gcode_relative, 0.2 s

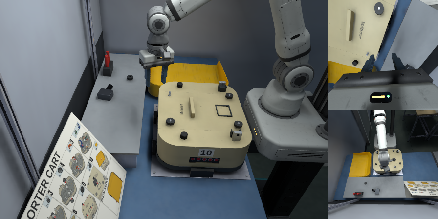R 564 43 239, 0 0 -100, 90 43 0, 51. Base. Camera 554 857 769, -3 -78 -63, -100 -1 6

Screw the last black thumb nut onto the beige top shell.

G91 G1 X8.8 Y-17.4 Z0.1 A0.0 B0.0 C17.0 S50.7
